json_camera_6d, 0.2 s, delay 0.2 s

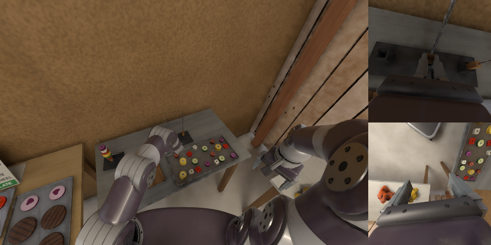R 308 194 536, 0 68 73, -64 -56 52, 94. L -114 117 1030, -32 -8 94, 91 -30 28, 15. Base. Camera 910, 0 -68 -73
{"right": {"position": [0.308, 0.194, 0.536], "rotation": [-0.767, 0.474, -0.432, -0.642, -0.562, 0.523], "gripper": 0.094}, "left": {"position": [-0.114, 0.117, 1.030], "rotation": [-0.257, -0.951, -0.171, 0.912, -0.298, 0.281], "gripper": 0.015}, "base": [0.000, 0.000, 0.000]}

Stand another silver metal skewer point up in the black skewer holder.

{"right": {"position": [0.308, 0.194, 0.536], "rotation": [-0.767, 0.475, -0.432, -0.641, -0.562, 0.522], "gripper": 0.094}, "left": {"position": [-0.114, 0.117, 1.030], "rotation": [-0.256, -0.951, -0.171, 0.912, -0.296, 0.283], "gripper": 0.036}, "base": [0.000, 0.000, 0.000]}
